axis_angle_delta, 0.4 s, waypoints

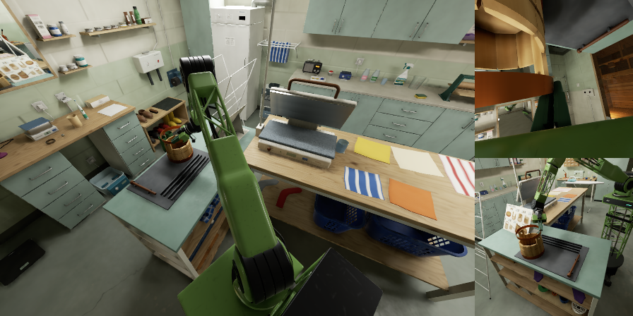R 990 -123 210, 41 73 -55, -89 45 -6, 4. Base. Camera 2 141 952, 54 -47 -69, -66 -75 0

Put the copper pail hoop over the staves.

position: 0.0 0.0 -5.2; rotation: -0.30 -0.92 -0.25 0.3; gripper: 0.0
base: 0.0 0.0 0.0
